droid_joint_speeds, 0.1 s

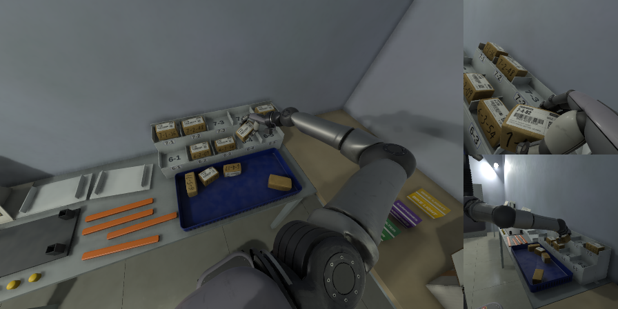R joints 120 84 46 91 -41 -28 -32, 535 -343 206, 22 40 -89, 94 16 31, 47, tips 13 8 105, 18 67 106, 3 68 105, -10 69 102. Torso joints 820. Base. Head -29 52. Camera 116 -39 685, 54 -30 -79, -49 -87 0

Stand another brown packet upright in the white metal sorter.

[-0.43, -0.72, 0.15, -0.93, 0.80, 0.13, 0.48, 0.60, 0.000, 0.000, 0.000, 0.000, 0.000, 0.000, 0.000, 0.000, 0.000, 0.000, 0.000, 0.000, 0.000, 0.000, 0.000, 0.00, 0.00, 0.00]
